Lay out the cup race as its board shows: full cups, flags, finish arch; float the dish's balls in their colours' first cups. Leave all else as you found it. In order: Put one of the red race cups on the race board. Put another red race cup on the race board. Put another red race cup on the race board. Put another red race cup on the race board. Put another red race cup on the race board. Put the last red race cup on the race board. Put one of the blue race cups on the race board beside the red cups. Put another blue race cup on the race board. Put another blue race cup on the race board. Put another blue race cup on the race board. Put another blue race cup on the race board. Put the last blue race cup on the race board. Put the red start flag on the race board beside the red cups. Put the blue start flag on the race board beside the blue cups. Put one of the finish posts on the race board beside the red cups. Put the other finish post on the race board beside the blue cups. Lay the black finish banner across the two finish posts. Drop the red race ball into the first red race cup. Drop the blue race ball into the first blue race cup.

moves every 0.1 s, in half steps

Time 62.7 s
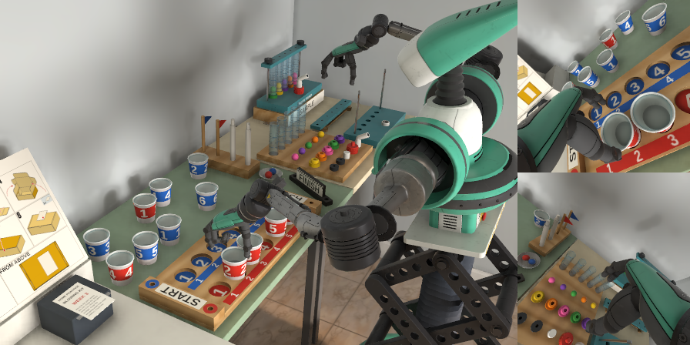C529 R570672723496600503414495550082t515499624i524595625m506595626r490541566l478539560e673645689 L485723555499600498588500452082t515502624i524405625m506405625r490460566l479461559e543653468

L402492497500486500500
L388496497500484500500e462542538
L384498497500480500500
L384498497500478502500
L384500497500478502500
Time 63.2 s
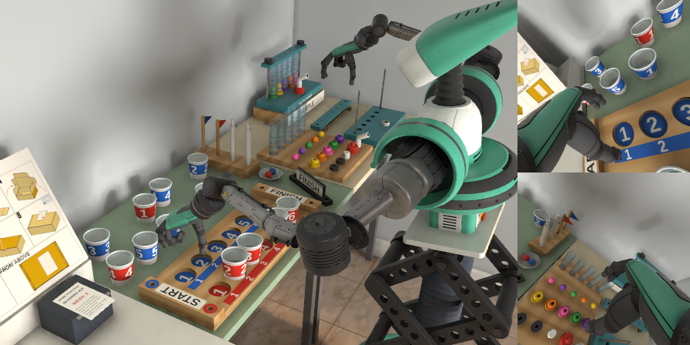C529 R570672723496600503414495550082t515499624i524595625m506595626r490541566l478539560e673645689 L456722555500600498595499468082t515502624i524405625m506405625r490460566l479461559e533664479

L384498497502478502500
L384498497502478502500
L382498495500480502500
L386498495500482502500
L404498497500486502500
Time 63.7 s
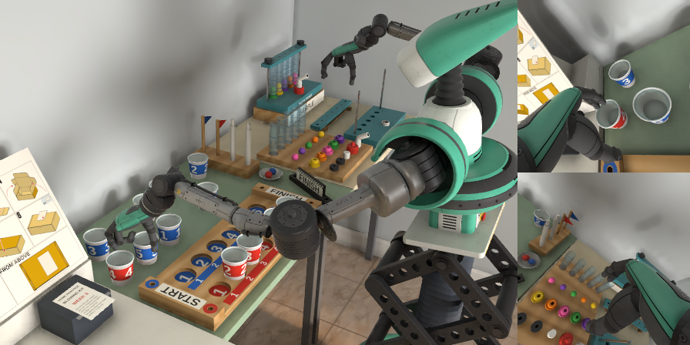C529 R570672723496600503414495550082t515499624i524595625m506595626r490541566l478539560e673645689 L426722554502600500599498484082t515502624i524405625m506405625r490460566l479461559e522672501

L426500497498492504500
L458500498498496504500
hold
L498498498
hold
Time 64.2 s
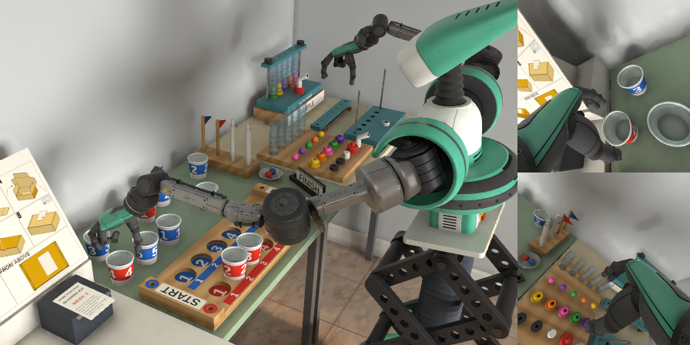C529 R570672723496600503414495550082t515499624i524595625m506595626r490541566l478539560e673645689 L418722554500600500599500487082t515502624i524405625m506405625r490460566l479461559e518671511

L500502500
L498518502
L498536504500500502500
L498548504
L498546500
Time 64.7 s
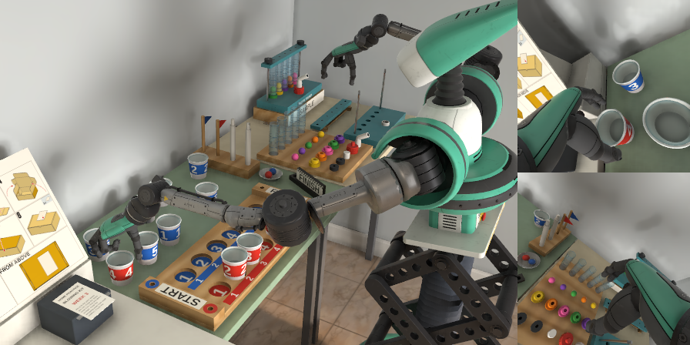C529 R570672723496600503414495550082t515499624i524595625m506595626r490541566l478539560e673645689 L418729555499600500599500487082t515502624i524405625m506405625r490460566l479461559e518673513

L500536498
L500522500
L500510500
Le498494498
hold
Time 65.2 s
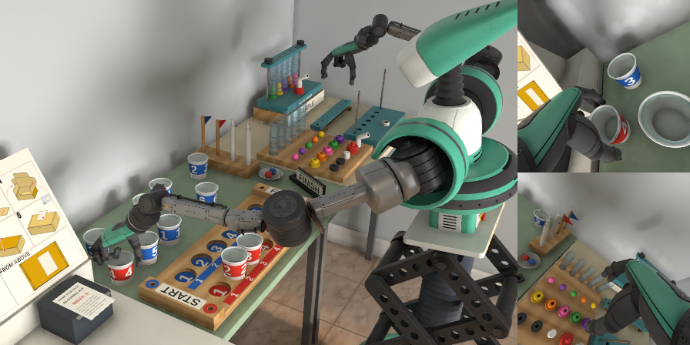C529 R570672723496600503413495550082t515499624i524595625m506595626r490541566l478539560e673645689 L418734555499600499599501487082t515502624i524405625m506405625r490460566l479461559e518674515

hold
hold
Lt500497500i500503500m500503500
Lt500492500i500509500m500509500
Lt500488500i500513500m500512500
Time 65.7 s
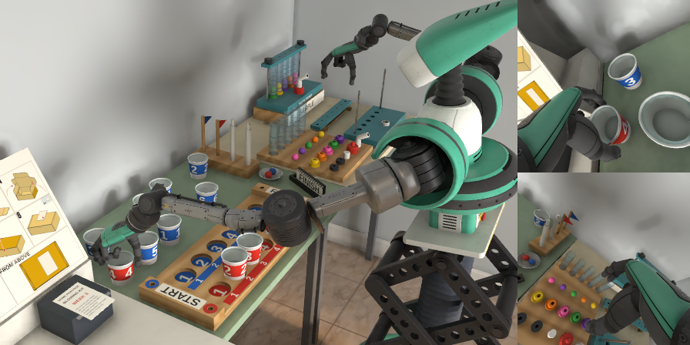C529 R570672723496600503414495550082t515499624i524595625m506595626r490541566l478539560e673645689 L418734555499600500599501487071t515497624i523411625m506411625r490460566l479461559e518674514

L502498500t500489500i500512500m500512500
Lt500489500i500510500m500511500
Lt500501500i500501500m500500501
Lt500496500i500502500m500501500
L500500502t501490500i500504500m500504499r500500497l500500497
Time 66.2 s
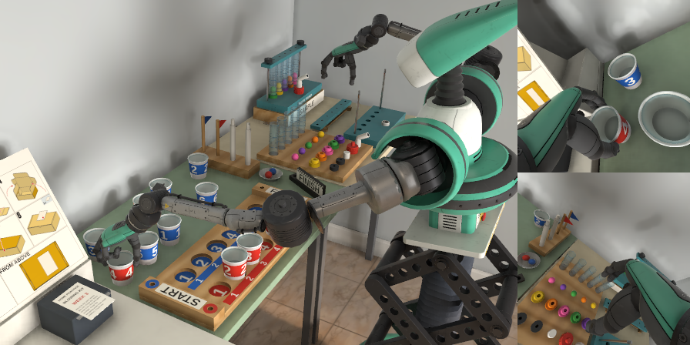C529 R570672723496600503414495550082t515499624i524595625m506595626r490541566l478539560e673645689 L418734554499600499599501487059t515492625i524419625m506418626r490460566l479461559e518674514

Lt501488500i500505500l501500497
Lt501489499m500505499r500500497
Li499505499r500500497l501499498
Lt500490499i499506499m500506499l501500498
Lt500489499r500500497l500500498
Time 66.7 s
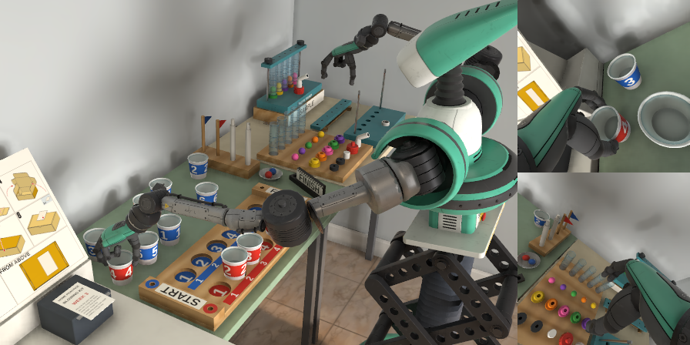C529 R570672723496600503413495550082t515499624i524595625m506595626r490541566l478539560e673645689 L418734555499600500599501487054t515489624i523420625m506419625r490460561l479460555e518674514

Li500506500m500506499r500500497l500500498
hold
Li500506500m500506499r500499498l500499498
hold
hold
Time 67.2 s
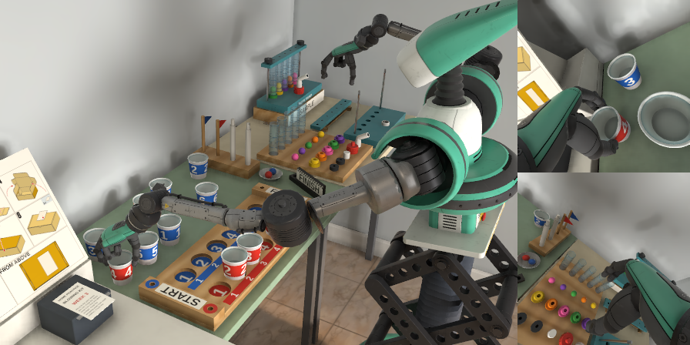C529 R570672723496600503413495550082t515499624i524595625m506595626r490541566l478539560e673645689 L418734555499600500599501487052t515488624i524422625m506421625r490459558l479459552e518674514

L500496498t501489499i499506499m500506499r499499499l500499499
L500484498
L502466500
L508440504500504500500t500489499r500499499
L516422506500506500500
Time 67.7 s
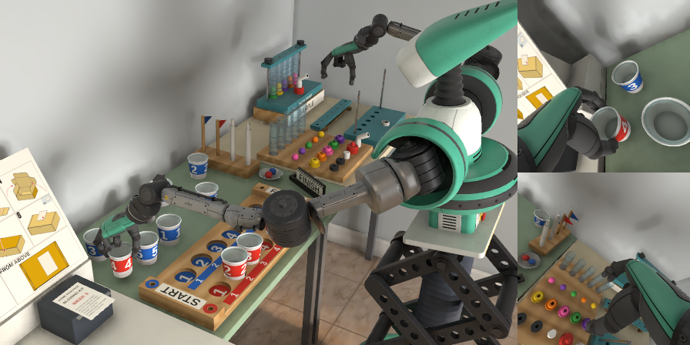C529 R570672723496600503413495550082t515499624i524595625m506595626r490541566l478539560e673645689 L419725555499600499599501485050t515487624i523423625m507422625r490458557l478458552e518672512

L528416510500506500500
L544422516502508500500
L564434523502510498500
L580448527500510498500
L590464533500510498500
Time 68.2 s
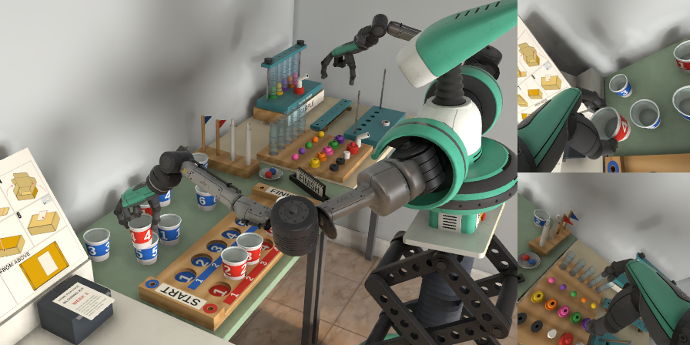C529 R570672723496600503413495550082t515499624i524595625m506595626r490541566l478539560e673645689 L434708560499600500598501478049t515486624i523423625m507422625r490458556l478458551e521668499

L594480535500512498500e520488452
L598490537500514498500
L600498537500514498500
L600500537500514498500
L600500537500514498500t501490499i500506500m500505499r500499499l500500499
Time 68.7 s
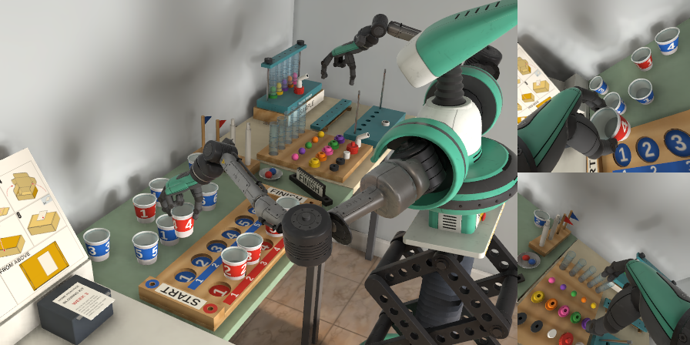C529 R570672723496600503413495550082t515499624i524595625m506595626r490541566l478539560e673645689 L460706570498600500594501466048t515486624i523423625m507422625r490458556l478458551e526666488

L600500537500512496500
L598502537502512496500
L598502537502512498500
L600502537500512498500
L600502537500512498500
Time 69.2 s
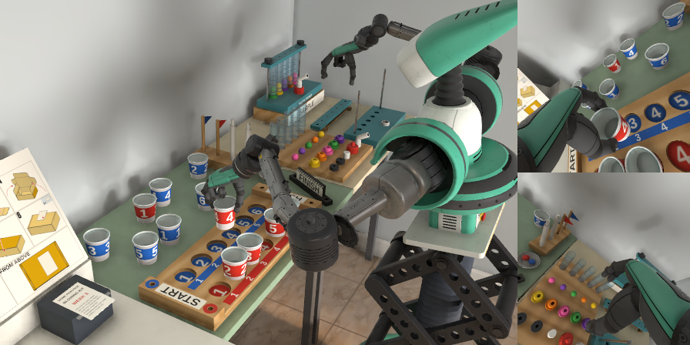C529 R570672723496600503413495550082t515499624i524595625m506595626r490541566l478539560e673645689 L486706579499600500590501457048t515486624i524424626m507423625r490457555l478458551e529666485

L598504537500512498500e496504508
L594510535500510498500t501489499m499506499
L584514531500508498500
L566520525
L544526516500504500500
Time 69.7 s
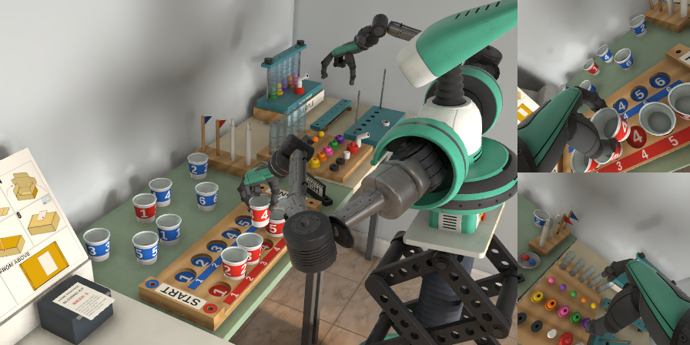C529 R570672723496600503413495550082t515499624i524595625m506595626r490541566l478539560e673645689 L507710587500600500587500451047t515486624i524424626m506423625r490457555l478458551e528670488

L522536508
L508544502
L502542500500500498500
L500536500
L500520500
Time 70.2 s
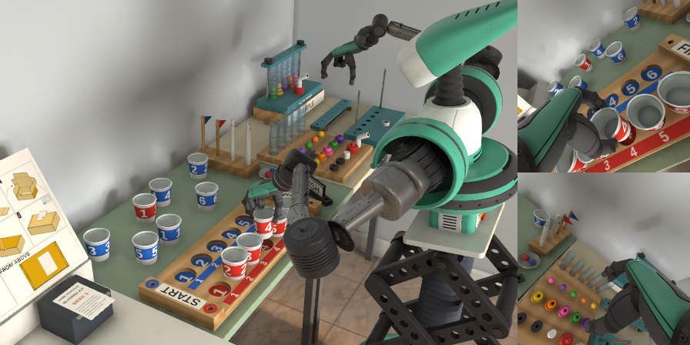C529 R570672723496600503413495550082t515499624i524595625m506595626r490541566l478539560e673645689 L509721587501600500587500450047t515486624i524424626m506423625r490457555l478458551e529674488

L500506500
hold
hold
hold
L498518498500500504500
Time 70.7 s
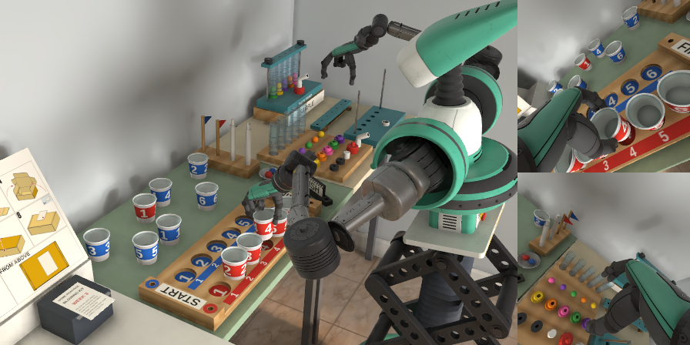C529 R570672723496600503414495550082t515499624i524595625m506595626r490541566l478539560e673645689 L509721587500600500587500450047t515486624i524424626m506424625r490457555l478458551e529674488

L498536496
L500538496500500504500
L500530498
L500524498
L500520500
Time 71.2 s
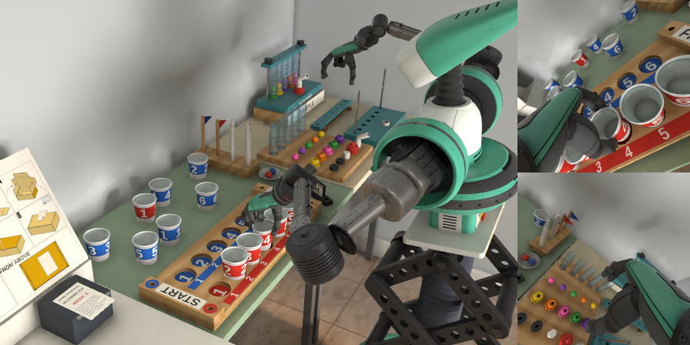C529 R570672723496600503414495550082t515499624i524595625m506595626r490541566l478539560e673645689 L508730587498600501586502450047t516486624i524424626m506424625r490457555l478458551e531677488

L500510500
hold
hold
L498506494
L496508492
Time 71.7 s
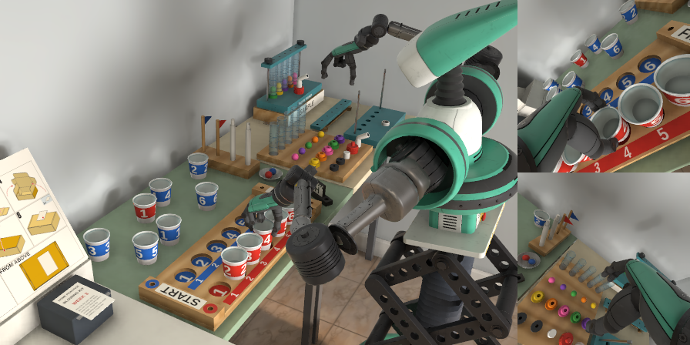C529 R570672723496600503414495550082t515499624i524595625m506595626r490541566l478539560e673645689 L508730587497600501586503450046t517485624i524424626m506424625r490457555l478458551e531677488

hold
hold
hold
L498506494t499492500i499504500m500503500r500500501l500500501
Lt498501501i500495501m500494501r500500503
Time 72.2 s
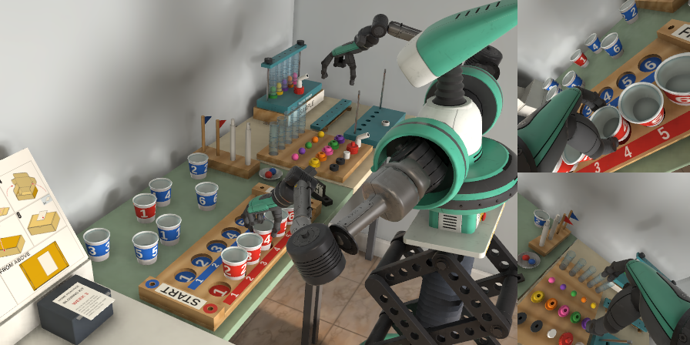C529 R570672723496600503414495550082t515499624i524595625m506595626r490541566l478539560e673645689 L508731587498600501586503450047t517485624i524424626m506424625r490457556l478458551e531677487

Lt498512500i500485500m500484500r500502508l501502505
Lt498516500i500482499m500482500r500502505l501502508
Lt499515500i500486499r500501503
Lt500507500m500494500r500500502
Li500499500
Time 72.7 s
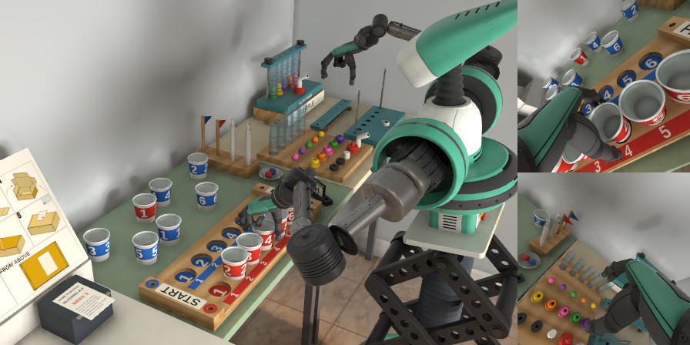C529 R570672723496600503413495550082t515499624i524595625m506595626r490541566l478539560e673645689 L508732586498600500587502450082t515502625i524404625m506405625r490459563l478461559e531677487

Lr500500502
L500486500r500500502
L500464500e492482500
L492452502r500501501
L478458504r500501501
